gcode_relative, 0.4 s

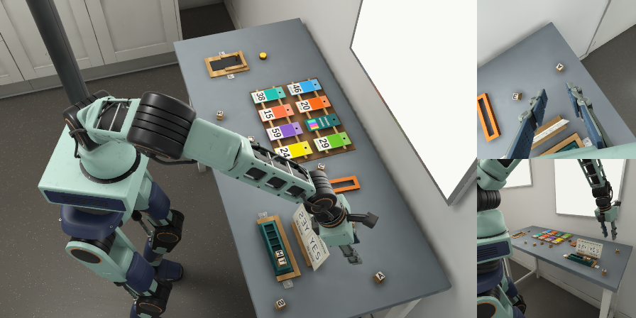R 649 -111 144, 44 5 -90, 11 -99 0, 42. Base. Camera 448 -629 1199, -9 57 -82, 99 14 0

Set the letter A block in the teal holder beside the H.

G91 G1 X54.8 Y-5.9 Z-17.3 A0.2 B-0.7 C21.6 S42.1
